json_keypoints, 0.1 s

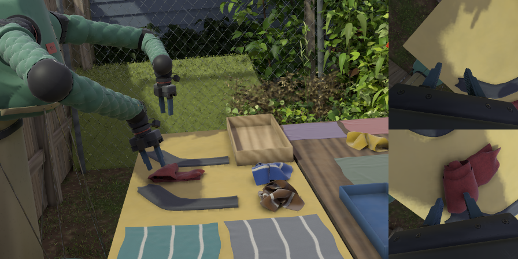R 555 -284 55, 29 -9 -95, 90 -30 30, 46. L 560 169 142, 0 1 -100, 64 -77 -1, 50. Base. Camera 820 -2072 679, -6 96 -27, 100 4 -8
{"right": {"points": [520.9, -273.8, 169.1, 525.3, -274.4, 44.7, 585.0, -294.4, 64.4]}, "left": {"points": [561.0, 167.8, 262.0, 582.9, 142.0, 141.7, 537.9, 195.7, 142.3]}, "base": [0.0, 0.0, 0.000]}

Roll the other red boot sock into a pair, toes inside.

{"right": {"points": [519.8, -274.4, 150.4, 525.9, -275.5, 26.2, 585.4, -295.4, 46.8]}, "left": {"points": [560.9, 167.8, 262.0, 582.8, 141.9, 141.6, 537.8, 195.6, 142.3]}}
